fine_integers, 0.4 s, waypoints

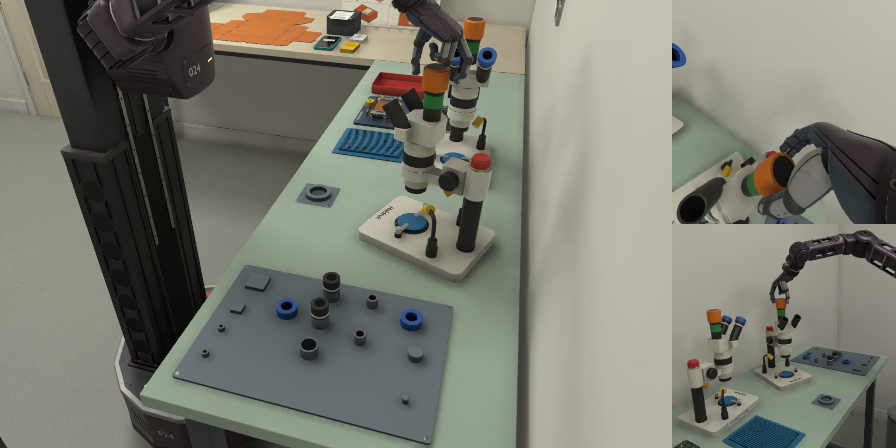R 589 -38 337, -2 -1 -100, 99 -10 -2, 57, tips 13 4 105, 19 74 105, 5 74 105, -8 33 54, -18 33 49. Base. Camera 673 -917 651, -23 78 -59, 96 29 0
58879,-3819,33745,-23228,-21019,339,5743,1268,410,10464,1942,7396,10504,541,7431,10524,-783,3339,5401,-1781,3273,4889,0,0,0

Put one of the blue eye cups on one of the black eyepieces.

58810,-3787,36361,-23228,-21014,333,5757,1280,374,10459,1938,7416,10503,536,7476,10521,-801,3354,5544,-1798,3290,5028,9,0,0
